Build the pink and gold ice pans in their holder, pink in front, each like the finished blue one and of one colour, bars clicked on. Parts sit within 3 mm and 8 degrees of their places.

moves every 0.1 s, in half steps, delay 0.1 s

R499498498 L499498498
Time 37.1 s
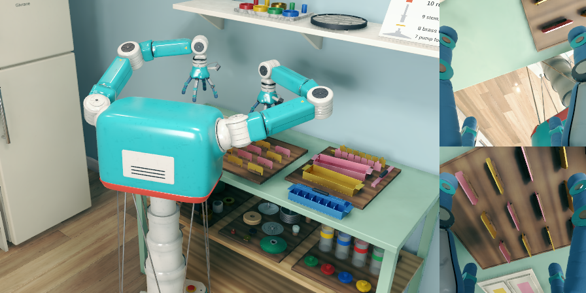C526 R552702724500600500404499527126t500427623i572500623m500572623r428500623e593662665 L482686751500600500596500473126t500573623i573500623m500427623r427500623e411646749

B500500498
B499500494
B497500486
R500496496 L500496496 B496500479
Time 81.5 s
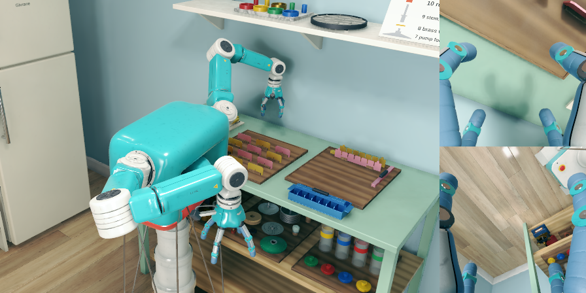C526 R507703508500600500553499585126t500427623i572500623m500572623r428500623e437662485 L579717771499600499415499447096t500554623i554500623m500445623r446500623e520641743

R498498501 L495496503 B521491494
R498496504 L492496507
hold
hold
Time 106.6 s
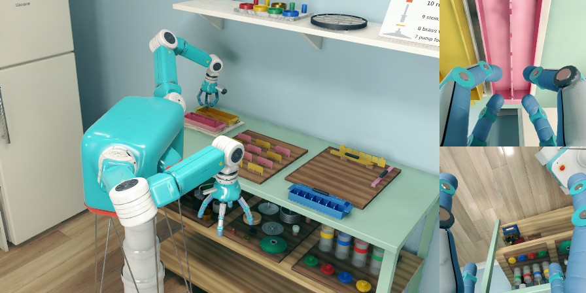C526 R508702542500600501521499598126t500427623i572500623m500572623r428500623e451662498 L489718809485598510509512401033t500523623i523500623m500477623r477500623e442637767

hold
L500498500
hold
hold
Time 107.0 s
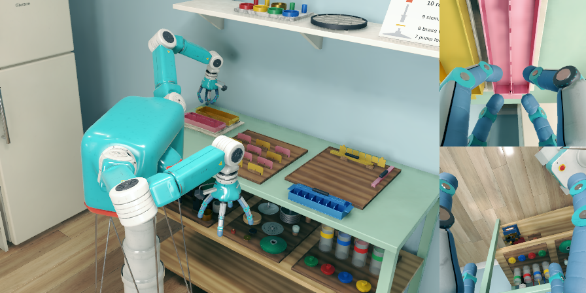C526 R508702542500600501521499598126t500427623i572500623m500572623r428500623e451662498 L489717809485598510509511401033t500523623i523500623m500477623r477500623e442636766

B502500497
B510500488
B522499473
R505502497 L508498498 B534499458
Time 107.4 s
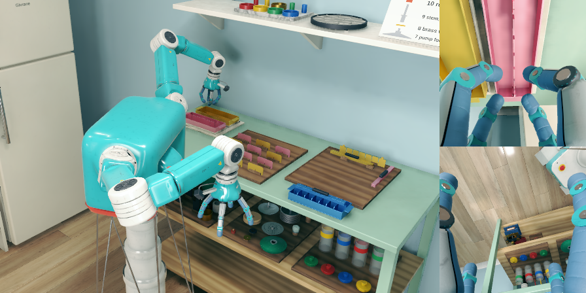C526 R508702539501600500524500597126t500427623i572500623m500572623r428500623e451662495 L498717806486598510506511401033t500523623i523500623m500477623r477500623e451636764

L510498497 B543499447
R500498500 B551498435
L502498499 B557496428
R501500495 B561495426
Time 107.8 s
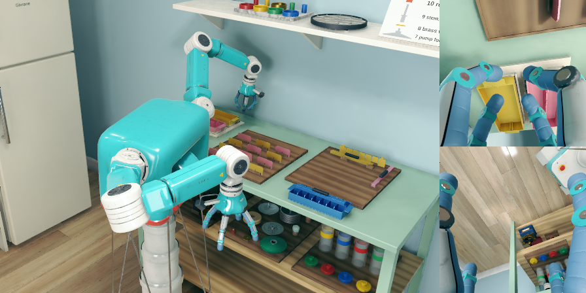C526 R511702520501600500540500592126t500427623i572500623m500572623r428500623e447662488 L547717785488598513489511401033t500523623i523500623m500477623r477500623e493636753

B561495425
B559494431
B553493445
L497496499 B545492459
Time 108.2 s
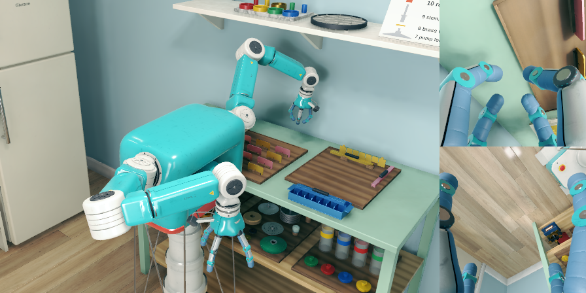C526 R507702500501600500559499581126t500427623i572500623m500572623r428500623e438662483 L599717752490598515468511406033t500523623i523500623m500477623r477500623e533636735

B536491476
R499496503 L496498505 B525490494
R499496503 L494498506 B512489509
R497496507
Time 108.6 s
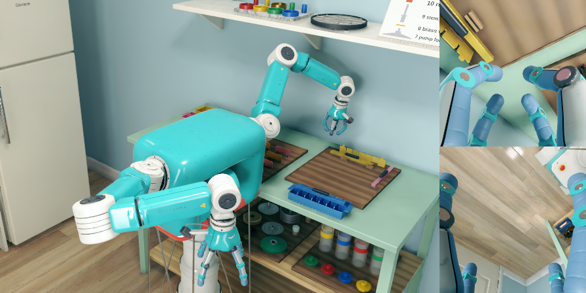C526 R506703489500600501567499574126t500427623i572500623m500572623r428500623e433662480 L625717728492598517458512410033t500523623i523500623m500477623r478500623e562636716

hold
hold
hold
L500498500 B500500500
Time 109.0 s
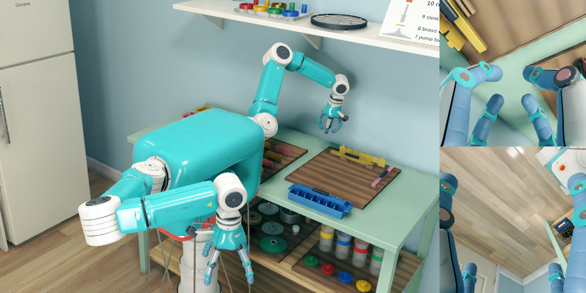C526 R509703490501600500565499576126t500427623i572500623m500572623r428500623e437662478 L621717732492598516461511409033t500523623i523500623m500477623r478500623e559636718

L507500500499496498500
L527506495498490497500
L553516487496484498500
L575522481493478497500
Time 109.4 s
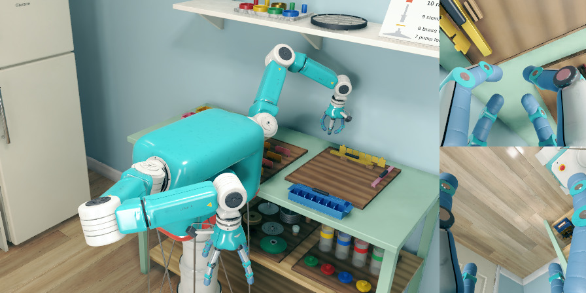C526 R508703490501600500565499576126t500427623i572500623m500572623r428500623e437662478 L627719731492599514467510406033t500523623i523500623m500477623r478500623e564639718

L587526478493474492500
L592528478493474492500
L591528476493472492500
L591528476493472492500
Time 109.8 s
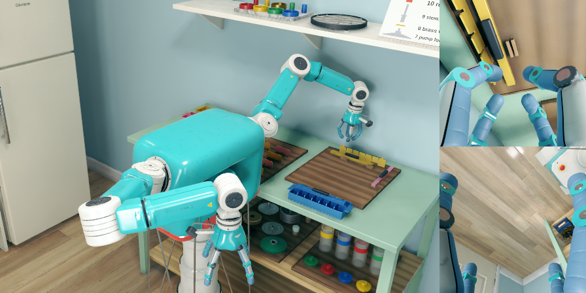C526 R508703490501600500565499576126t500427623i572500623m500572623r428500623e437662478 L647725726495600507487506401033t500523623i523500623m500477623r478500623e581650717

L589528477493474492500
L584532480493474492500
L567534483494478494500
L541536490497488495500
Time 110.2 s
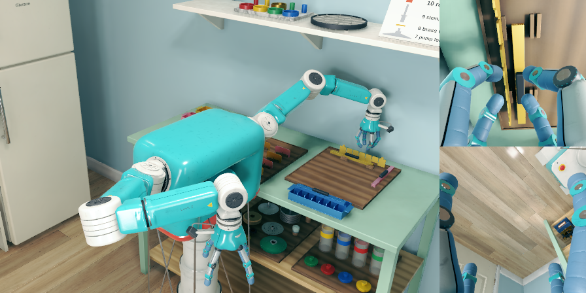C526 R509703490501600500565499576126t500427623i572500623m500572623r428500623e437662478 L663732722498600501505501400033t500523623i523500623m500477623r478500623e593661713

L519526496498494497500
L505510501
L501500502502500499500
hold
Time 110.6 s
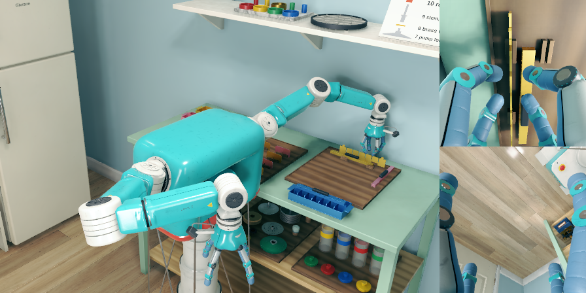C526 R509702490501600500565499576126t500427623i572500623m500572623r428500623e437662478 L668737721500600500509500400033t500523623i523500623m500477623r478500623e598668710

hold
L492508510
L486520515
L488530512
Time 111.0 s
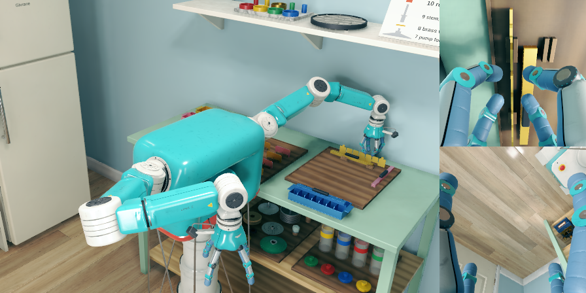C526 R509703490501600500565499576126t500427623i572500623m500572623r428500623e437662478 L666739722500600501509501400033t500523623i523500623m500477623r478500623e597668711

L496534505
L498526501
L498514501500498500500
hold
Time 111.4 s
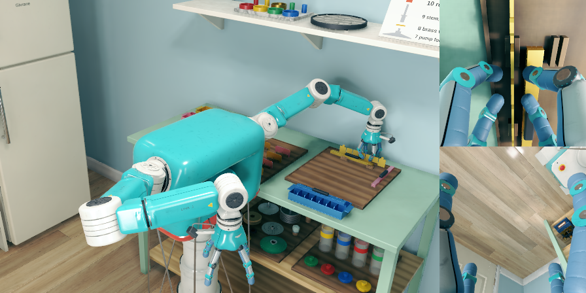C526 R509703490501600500565499576126t500427623i572500623m500572623r428500623e437662478 L666745723500600500509500400032t500523623i523500623m500477623r478500623e598669710

hold
hold
Lt500495500i495500500m500505500r505500500
hold
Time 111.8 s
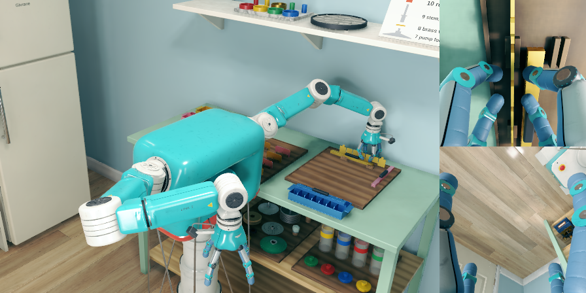C526 R509703490501600500565499576126t500427623i572500623m500572623r428500623e437662478 L666745723500600500510500400032t500523623i523500623m500477623r478500623e598670710

Li494500500m500505500r505500500
Lt500495500i494500500m500506500r506500500
Lt500495500i494500500m500506500r505500500
Li494500500m500506500r506500500
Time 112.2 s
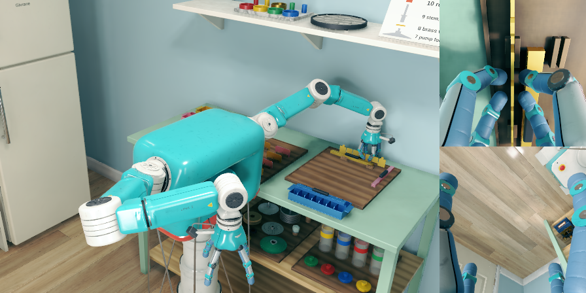C526 R509703490501600500565499576126t500427623i572500623m500572623r428500623e437662478 L666745723500600500510500400018t500516623i516500624m500484624r484500624e598670710

Lt500495500i494500499m500506499r506500499
Lt500495500i494500499m500506499r506500499
Lt500495500i494500500m500506500r506500500
Lt500495500i495500500m500505500r505500500
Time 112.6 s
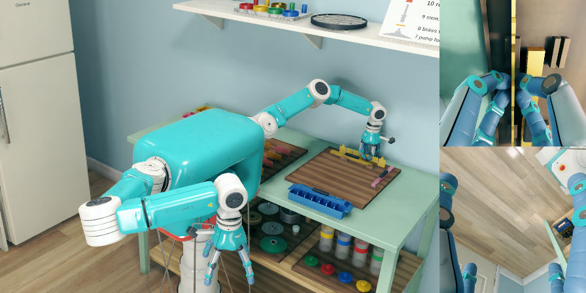C526 R509703490501600500565499576126t500427623i572500623m500572623r428500623e437662478 L666745723500600500510500400007t500510623i510500623m500490623r490500623e598670710

Lt500499499i499500499m500501499r501500499
Lt500492495i487500492m500513492r513500492
Lt500484489i476500482m500523482r523500482
Lt500480485i471500476m500529476r529500476
L500496500t500481487m500528478r528500478
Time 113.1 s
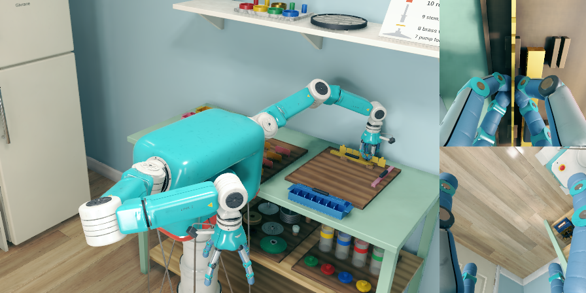C526 R509703490501600500565499576126t500427623i572500623m500572623r428500623e437662478 L666745723500600500510500400001t500508622i507500622m500493622r493500622e598670710

L500494500i473500478
L500482500
L498466501
L498448501
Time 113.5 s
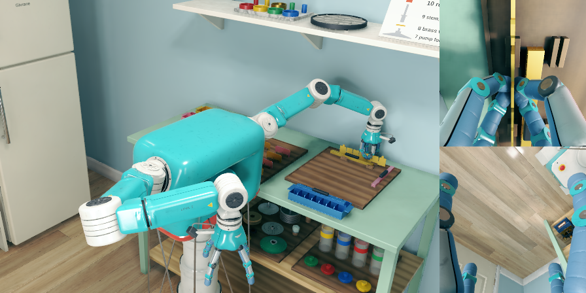C526 R509703490501600500565499576126t500427623i572500623m500572623r428500623e437662478 L666744723500600500510500400001t500507621i507500622m500493622r493500622e598669710

L500430500
L500418500
L498416501
L499426503
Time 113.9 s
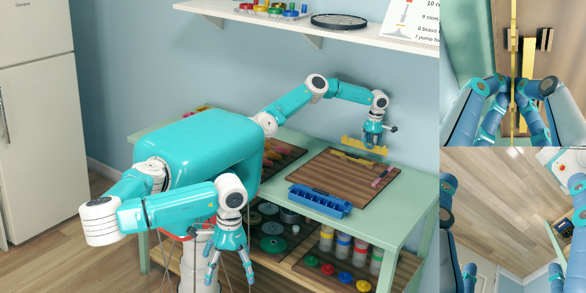C526 R509703490501600500565499576126t500427623i572500623m500572623r428500623e437662478 L666727723500600500510500400001t500507621i507500622m500493622r493500622e595663711

L500442500
L500464500
L500484500
hold
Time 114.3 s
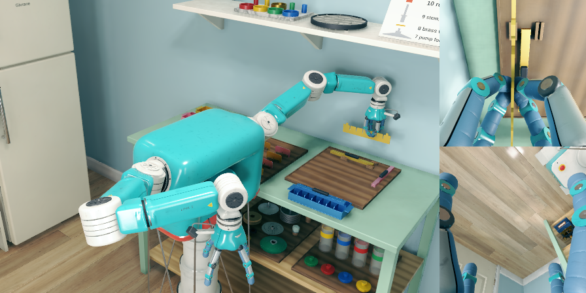C526 R509703490501600500565499576126t500427623i572500623m500572623r428500623e437662478 L666717723500600500510500401001t500507621i507500622m500493622r493500622e594662711

hold
hold
B504500495
B514500481
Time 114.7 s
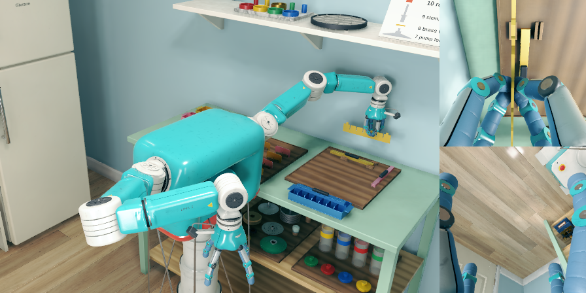C526 R509703490501600500565499576126t500427623i572500623m500572623r428500623e437662478 L666717723500600500510500401001t500507621i507500622m500493622r493500622e594662711

B525499465
R501502495 L505498492 B531499458
B528500462
L499498503 B517499477
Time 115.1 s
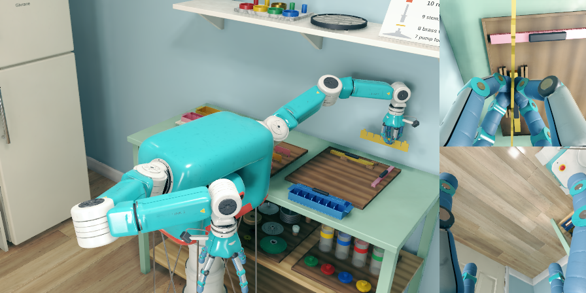C526 R504703482501600500572499569126t500427623i572500623m500572623r428500623e432662476 L682717699500600500501500400001t500507621i507500622m500493622r493500622e610662694

R499494505 L494496510 B508497502
B509497522
B515498539
L503500498 B519498553
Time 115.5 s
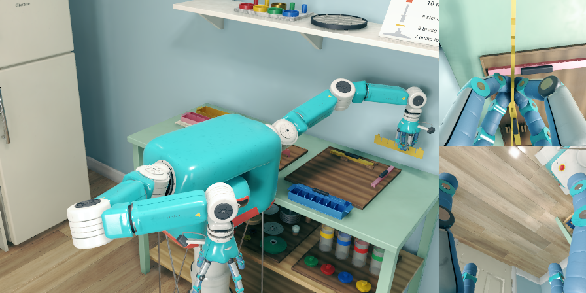C526 R507702478501600500573499568126t500427623i572500623m500572623r428500623e438662471 L688717693500600500499500400001t500507621i507500622m500493622r493500622e616662689

R505500497 B518498557
B513499548
B506501524
L501500497 B498502508
